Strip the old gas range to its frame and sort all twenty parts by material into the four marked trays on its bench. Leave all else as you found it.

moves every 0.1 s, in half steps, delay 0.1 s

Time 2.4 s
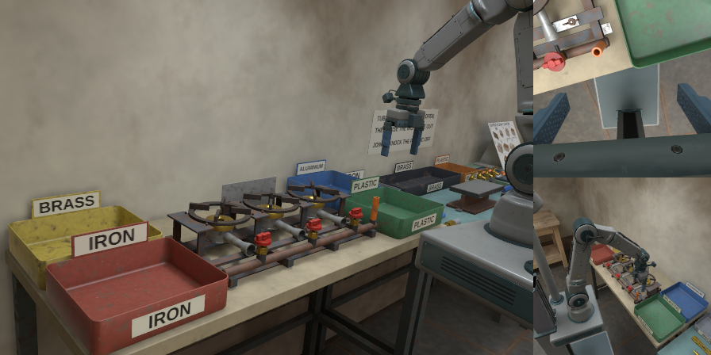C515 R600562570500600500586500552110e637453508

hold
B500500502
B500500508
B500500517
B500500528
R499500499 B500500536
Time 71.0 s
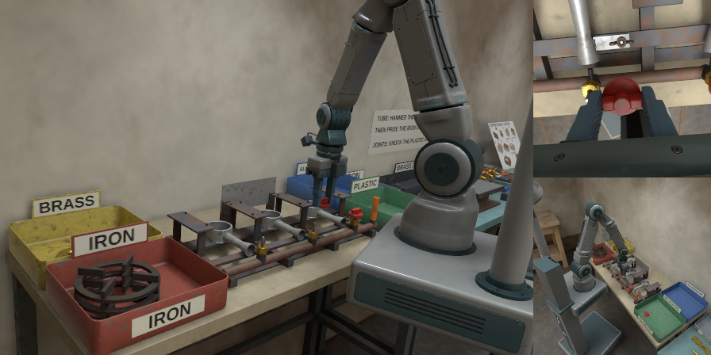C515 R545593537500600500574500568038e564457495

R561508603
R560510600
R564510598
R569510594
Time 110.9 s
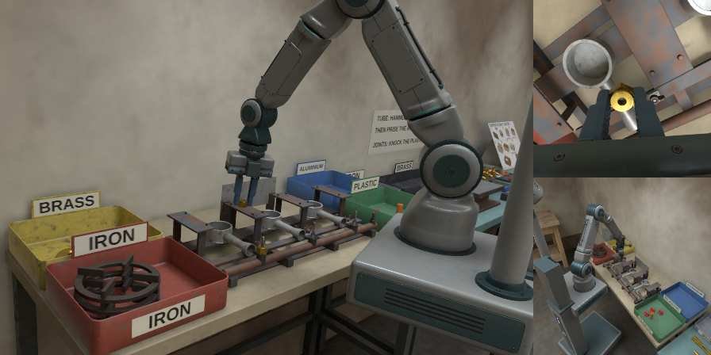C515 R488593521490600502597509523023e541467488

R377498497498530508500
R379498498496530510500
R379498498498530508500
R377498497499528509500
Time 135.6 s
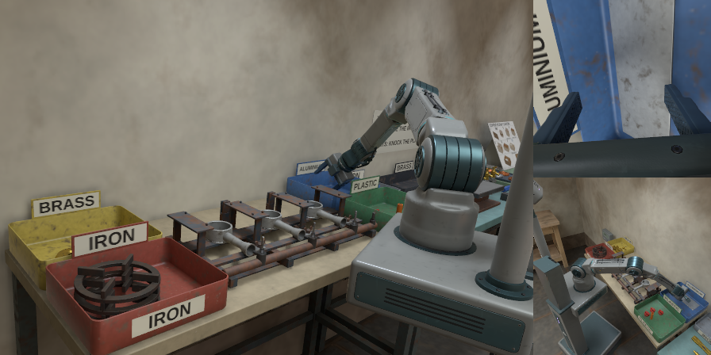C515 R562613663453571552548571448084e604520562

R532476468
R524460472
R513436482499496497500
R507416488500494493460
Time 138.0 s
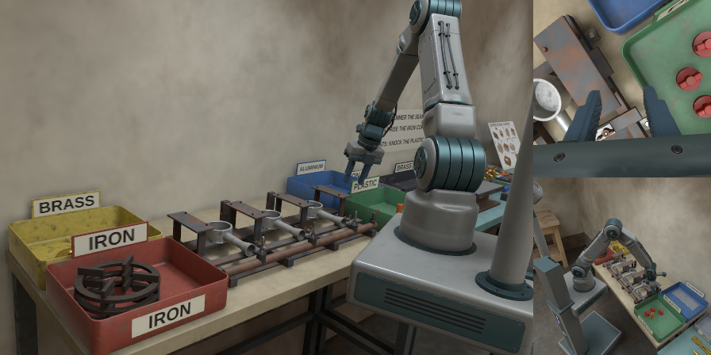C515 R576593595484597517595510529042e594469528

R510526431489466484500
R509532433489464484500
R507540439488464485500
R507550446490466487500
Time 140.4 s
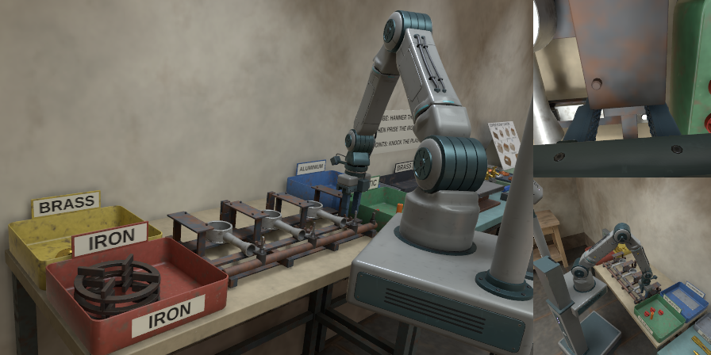C515 R572615582500600500574500568042e582479539

R508500453
R534500453
R548500468
R546500491
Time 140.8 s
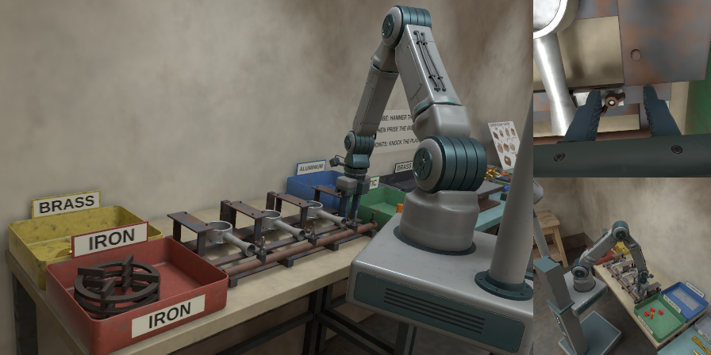C515 R573615574500600501574500568042e582477536

R533500518
R518500535
R494498548
R467498550
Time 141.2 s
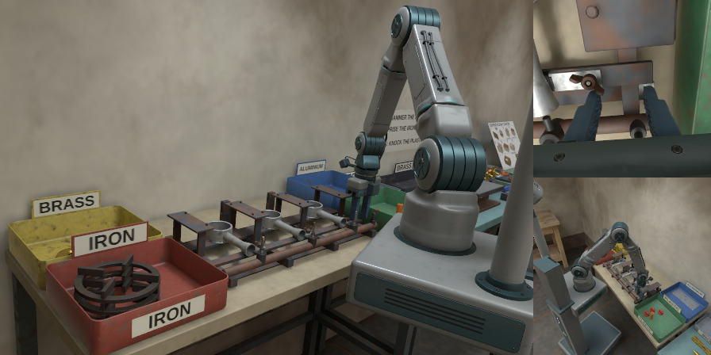C515 R579615576500600500574500568042e587477537

R452500532
R454500507
R468500480
R483498466
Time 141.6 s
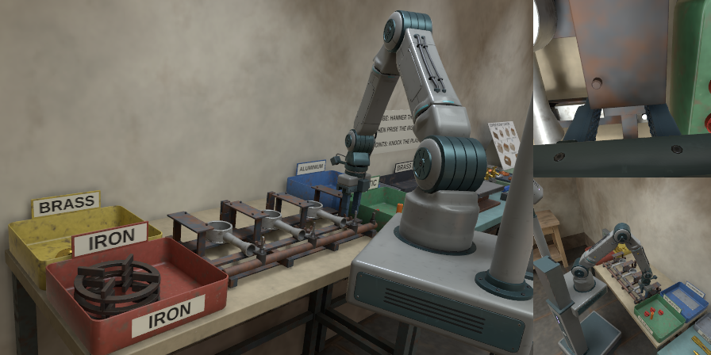C515 R572615582500600500574500568042e582479539

R508500453
R532500452
R546500467
R546500493
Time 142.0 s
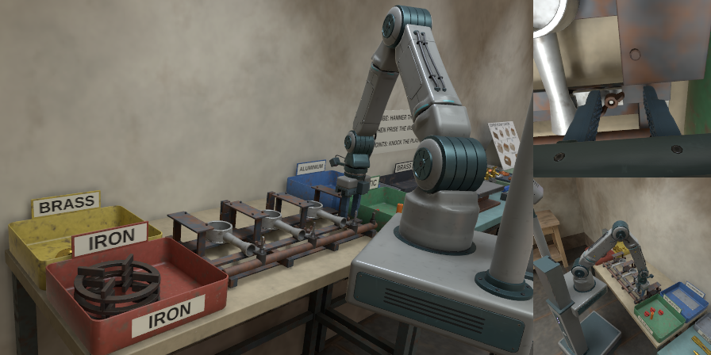C515 R573615574500600500574500568042e582476536

R532500520
R518500535
R492500547
R468500548
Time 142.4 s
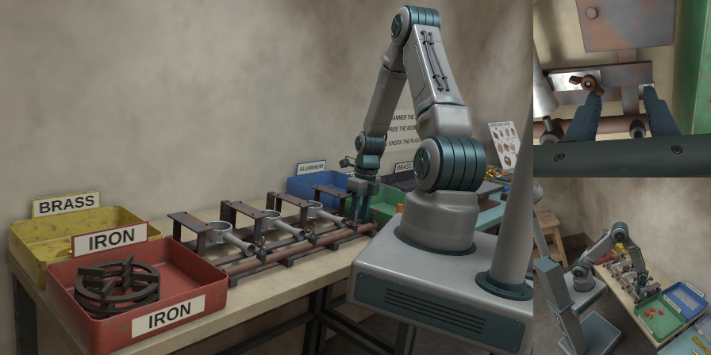C515 R579615576500600500574500568042e587477537

R454500533
R454500507
R468500480
R481498465
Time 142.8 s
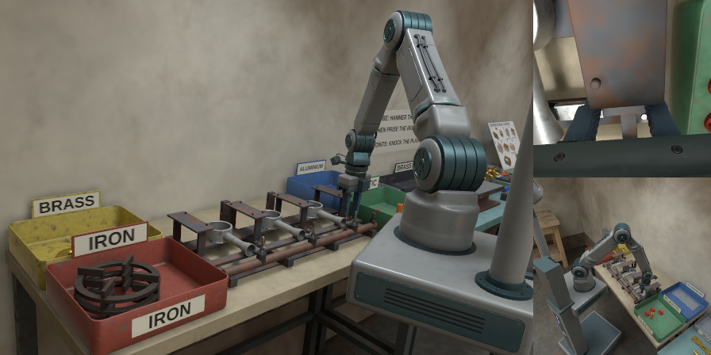C515 R573615582500600500574500568042e582479539

R508500453
R532500452
R546500467
R546500493
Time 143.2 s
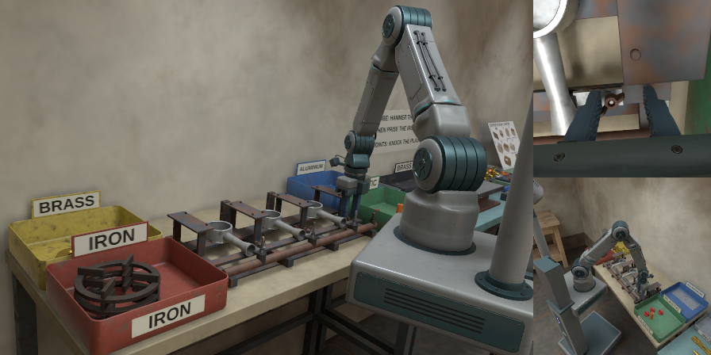C515 R573615574500600501574500568042e582476536

R533500518
R518500535
R492498547
R469498551501500498500
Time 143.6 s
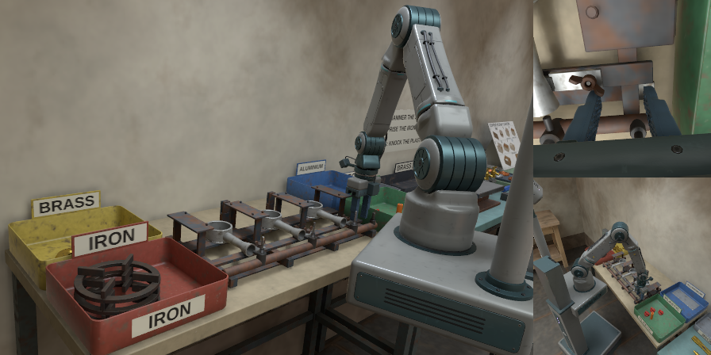C515 R579615576500600500574500568042e587477537

R454500533
R455500505
R469500478
R483498466
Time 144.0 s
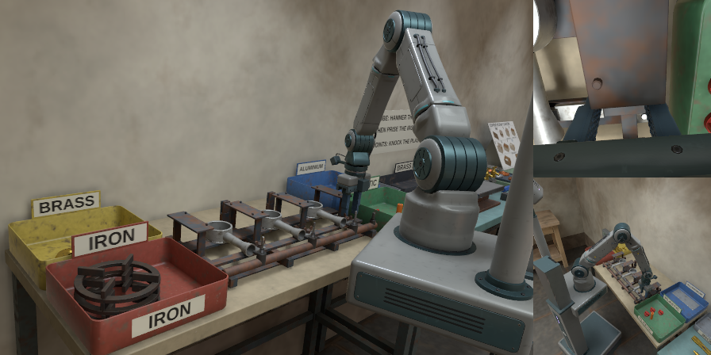C515 R572615582500600500574500568042e582479539

R507500455
R530500451
R544500466
R540500489
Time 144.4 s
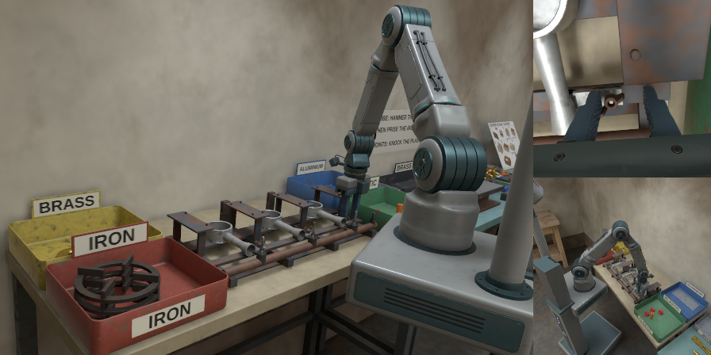C515 R573614574500600501574499568042e581476536

R510500499
R482500496
R463498499
R459498505
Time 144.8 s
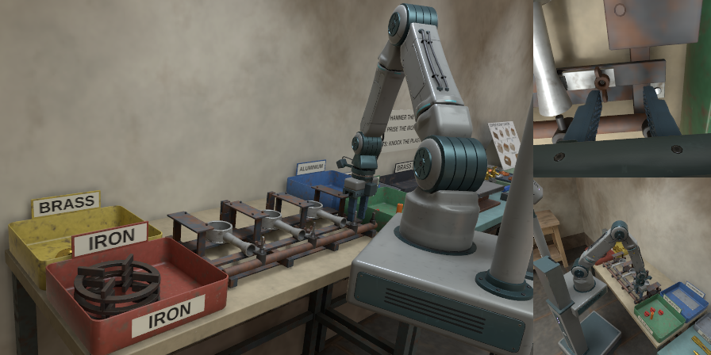C515 R576614572500600500574500568042e583476535

R472500507
hold
R497500501
hold
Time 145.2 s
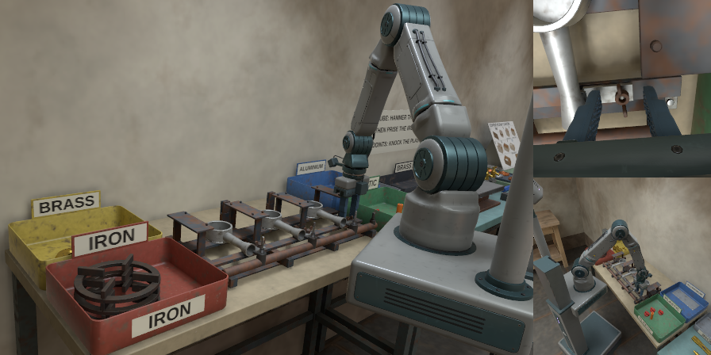C515 R570614573500600500574499568042e580476535

hold
R501500498
R504498498500500500460
R502498497500500500460
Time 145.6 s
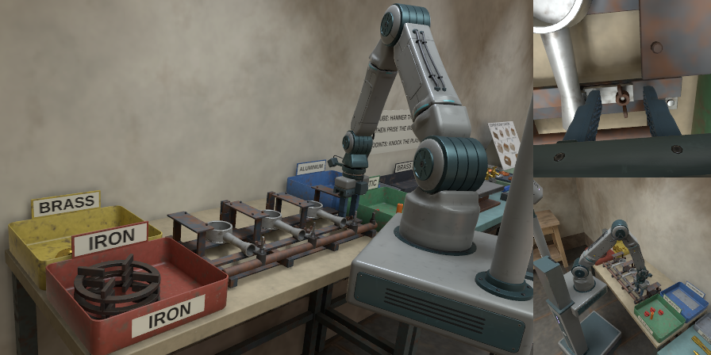C515 R570614573500600500574500568042e580476535

R501498498500500500460
R500500500500500500486
R500500500500492500500
R500500500500456500500
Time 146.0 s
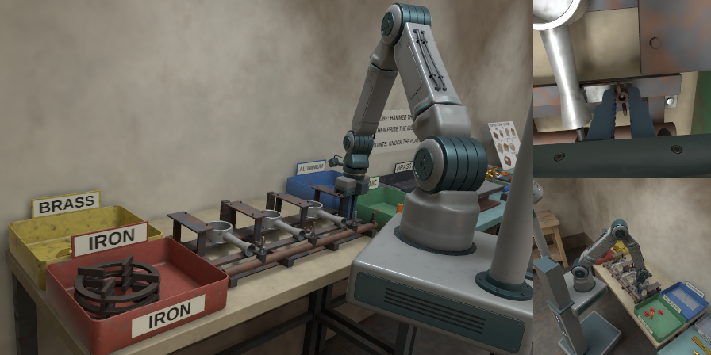C515 R570614573500600500574500568013e580476535

R500498500500416500500
R498498499500392500500
R498498499498388499500
R498498499498388499500
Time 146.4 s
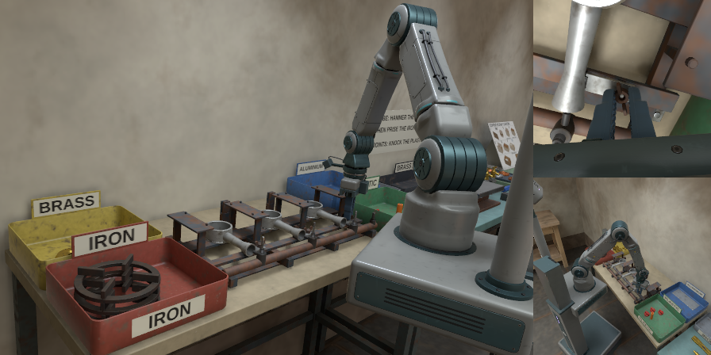C515 R570614573500600501534499594013e585476536

R499496497500388500500
R499496497499388502500
R499496497498390499500
R499496497498406499500
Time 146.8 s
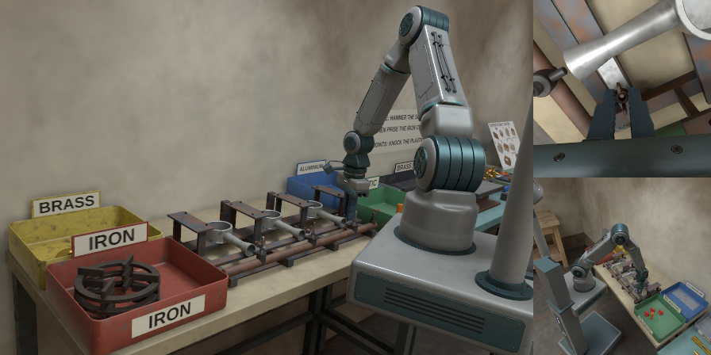C515 R570614573500600500457500590013e593477538

R499494497500428500500
R499492497499460502500
R499492497499484502500
hold
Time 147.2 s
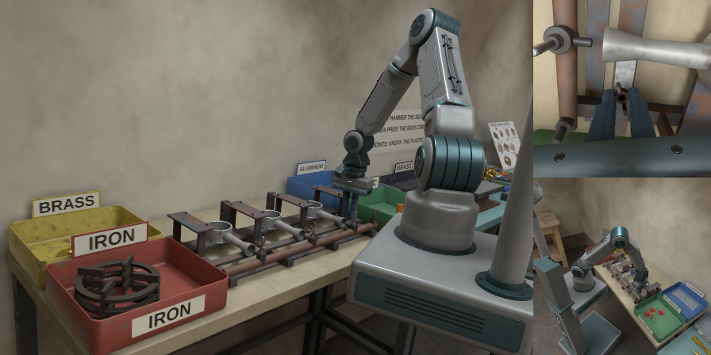C515 R570613573500600501418499557013e599478538

hold
hold
R497480498500502500500
R490460489500504500500
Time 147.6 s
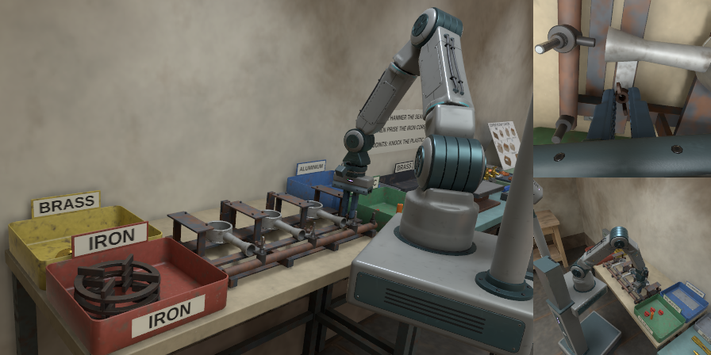C515 R570612573499600500417499556013e600478538

R466458467500506500500
R440472444500508500500
R419486429500508500500
R415492424500508500500
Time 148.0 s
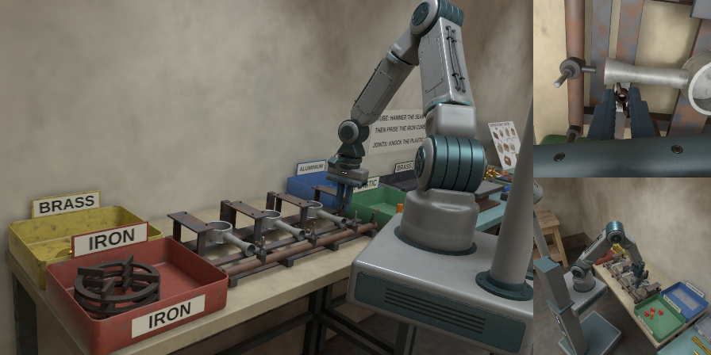C515 R562605565499600500420499559013e596472532

R414494422500508500500
R414496422500508500500
R413496421500508500500
R415496420500508500500
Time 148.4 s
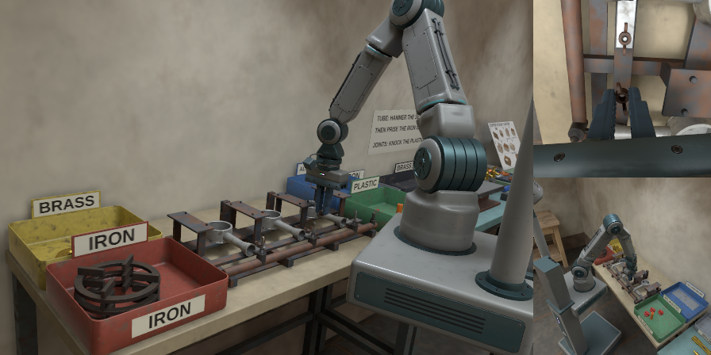C515 R544604549500600501423499564013e582468526

R414496422499508502500
R414496422499508502500
R414496422499508502500
R414496422500506500500
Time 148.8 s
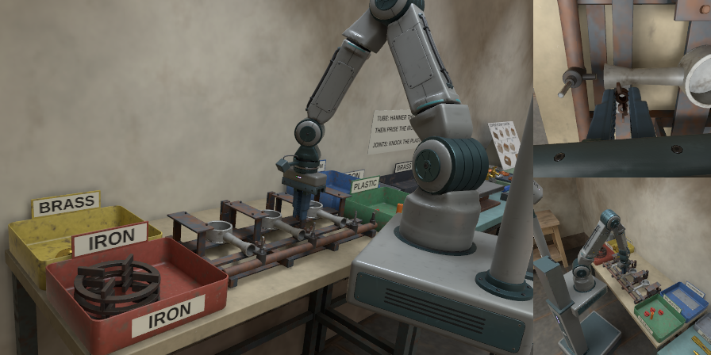C515 R527603533500600501427499568013e568467519

R413496421500506500500
R414496422500508500500
R414496422499508502500
R414494422499508502500
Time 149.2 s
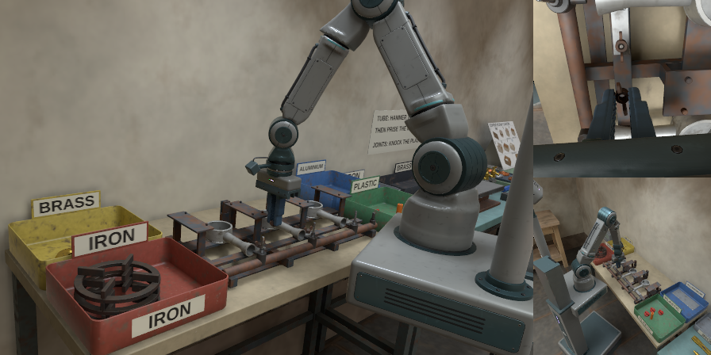C515 R510602517500600501431499572013e556467511

R414494422500506500500
R414496422500508500500
R414498422500508500500
R413496423499508502500
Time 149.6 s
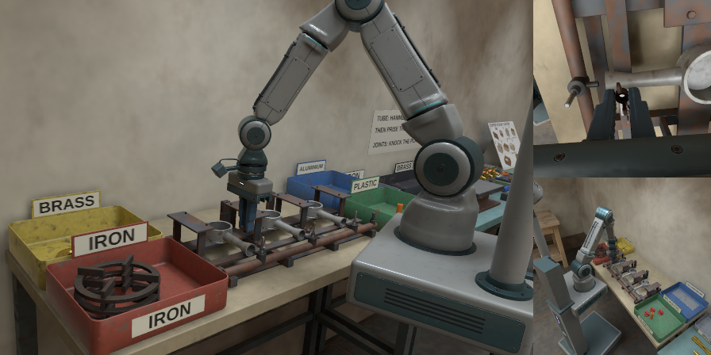C515 R492601501500600501435499576013e545470503

R413496421499506502500
R414496422499508502500
R414504422500508500500e444536468
R419516425500508500500
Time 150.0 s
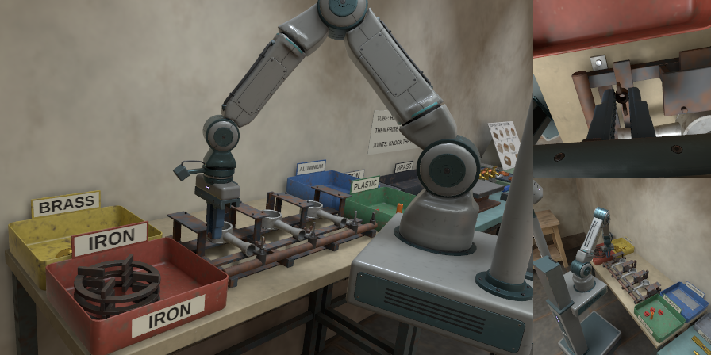C515 R475601485500600500439500579013e534475495

R431548436500508500500
R447576453499506502500
R467594473499504502500
R486592489
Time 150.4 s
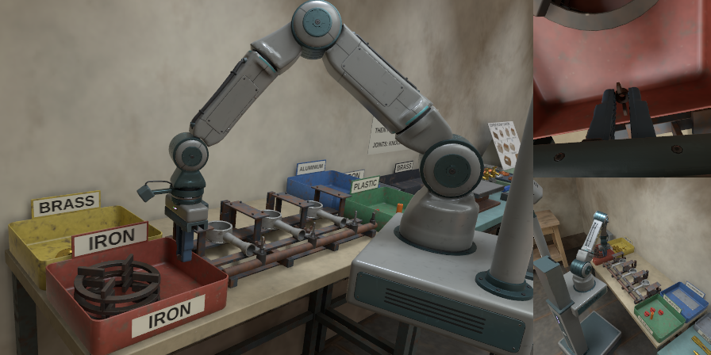C515 R462612472500600500443500582013e521486489

R498568496
R500538500502500501515
hold
R500502500
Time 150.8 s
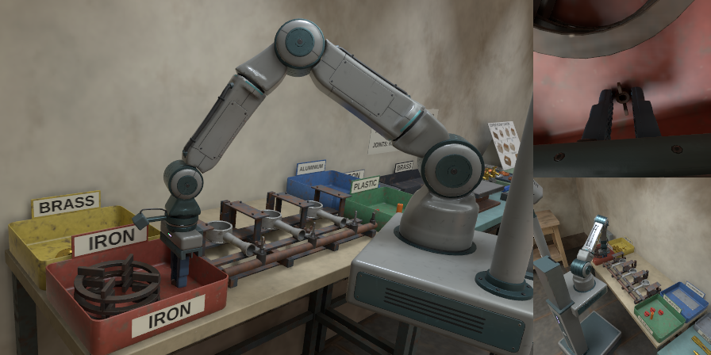C515 R461624472500600501443500582027e514496487

hold
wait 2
R502472501499504502500
R505442503499506502500
R511412509500510500500
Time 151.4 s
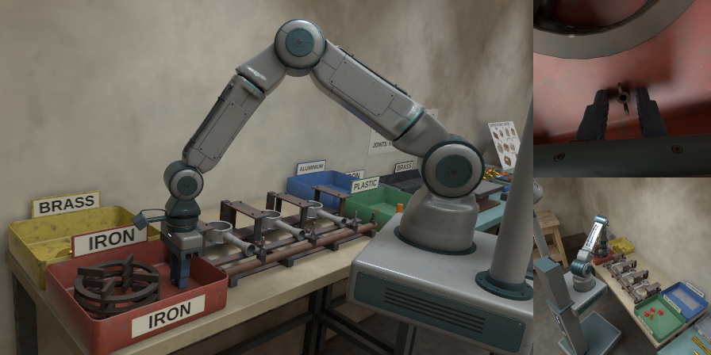C515 R461623472500600500444500583028e514495487

R520404517498516499500
R535410531500524500500
R554428545500530500514
R570458557500534500500
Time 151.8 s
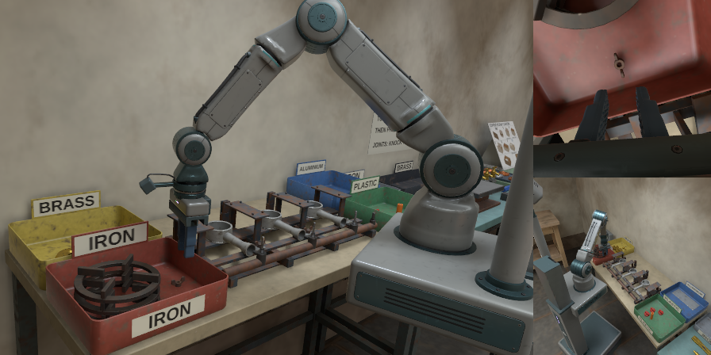C515 R465604475499600500453499588028e525481488

R579486567498538499500
R584502570499538497500
R585506571501538498500
R588506571500538500500
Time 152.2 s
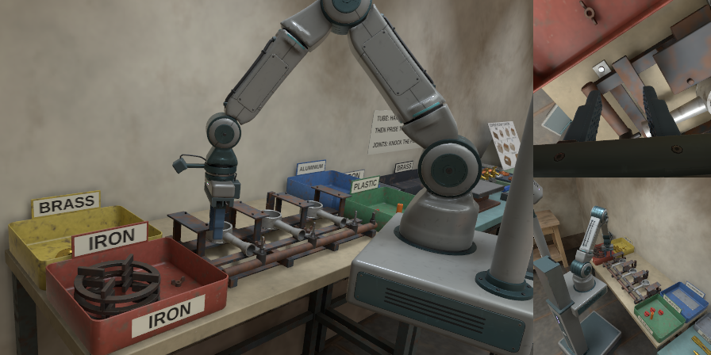C515 R480599488500600500477500597042e536472492

R587508572500538500500
R587508572500536500500
R585508571500536500500
R585506571500536500500
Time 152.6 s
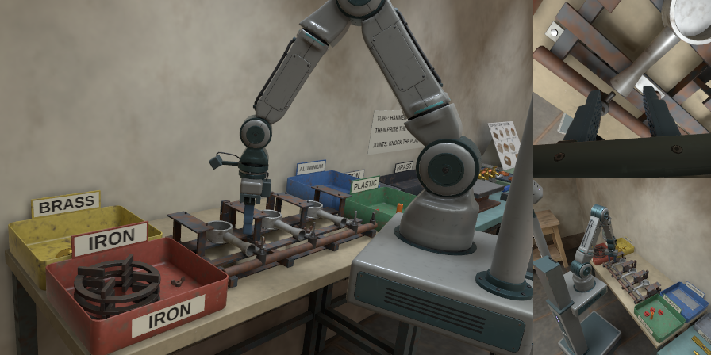C515 R498601502500600500503500600042e544467496

R587506572500536500500
R585506571500536500500
R587508572501536498500
R585508571501538498500
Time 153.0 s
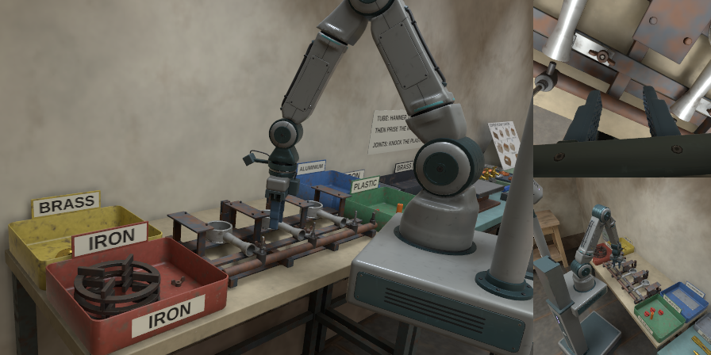C515 R515602517499600500528500596042e552465502

R586508570500538500500
R584508570500538500500
R581512566500538500500
R571516560500536500500
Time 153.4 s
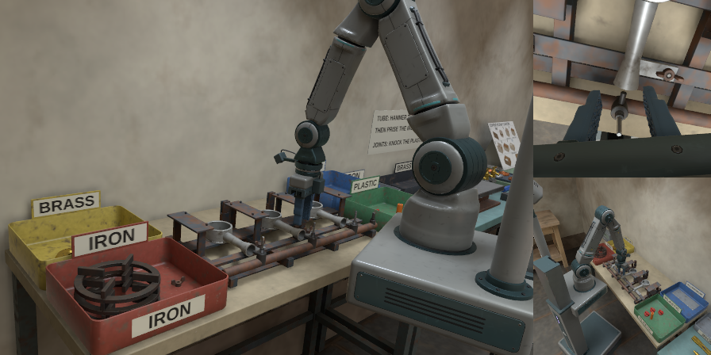C515 R532604531500600500553500585042e560464509

R563520550501534498500
R542534535501526498500
R520544517500518500500
R506540506
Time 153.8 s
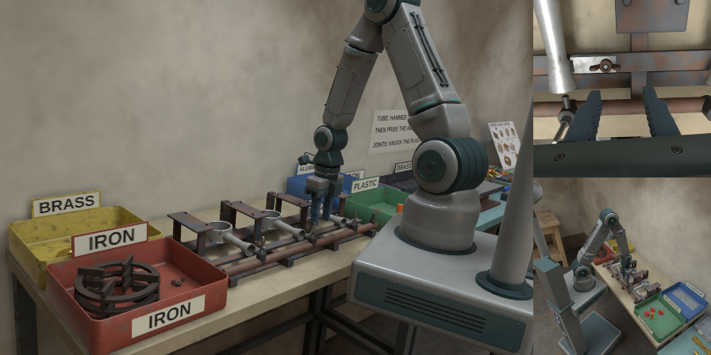C515 R545608542500600500571500570042e564467517

R502526501
R500512500
hold
hold
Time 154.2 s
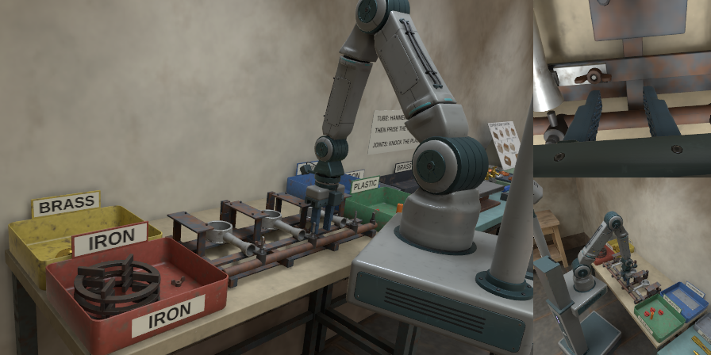C515 R546615542500600500573500568042e561471522

R500500500
hold
R502500508
R509498524
R506498532
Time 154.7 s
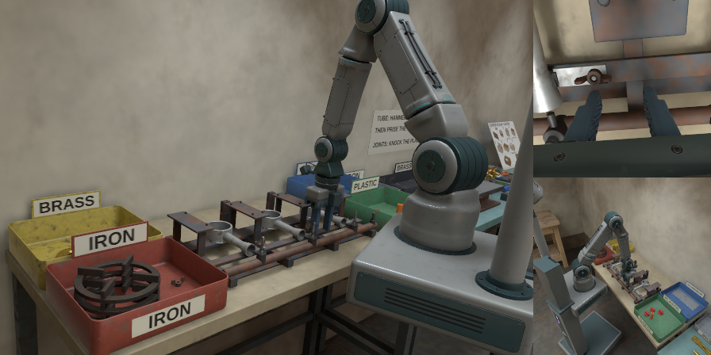C515 R546615543500600500573500568042e561471522

R497500528
R487500520
R484500518
R478500524
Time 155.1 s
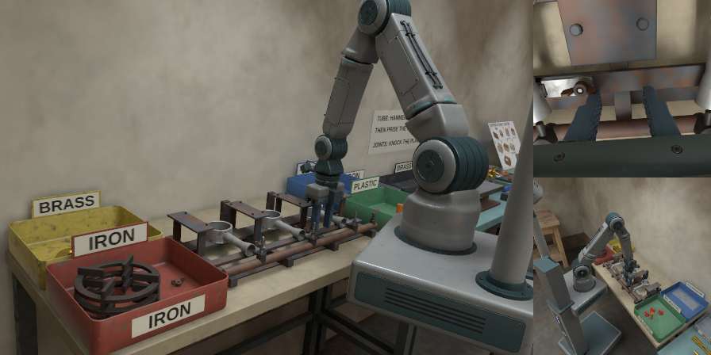C515 R546615547500600499573500568042e563472525

R478500524
R474500515
R468500502
R465500488
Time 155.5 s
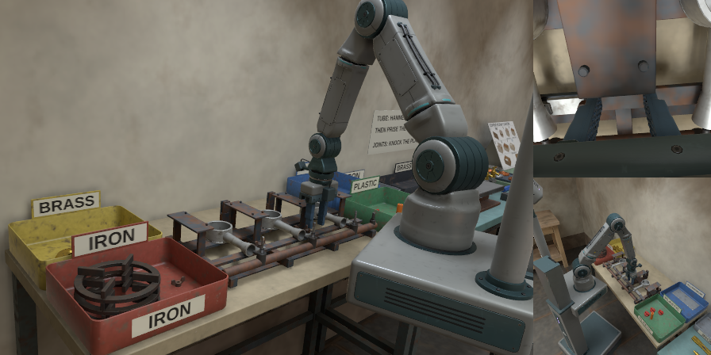C515 R542615552500600500573500568041e561474526

R473500472
R495500459
R521500450
R541500460
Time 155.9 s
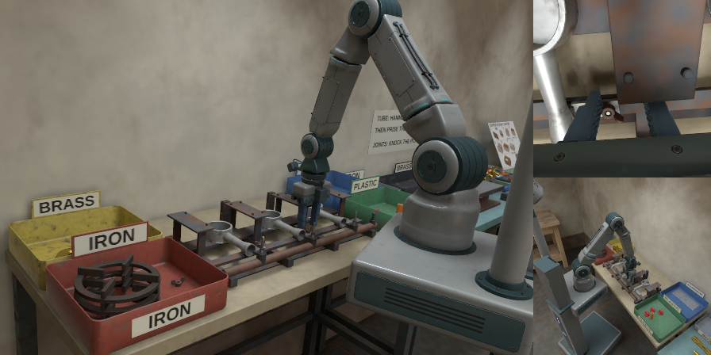C515 R537615547500600500573500568041e558473523

R548500480
R540498508
R527500528
R508500540
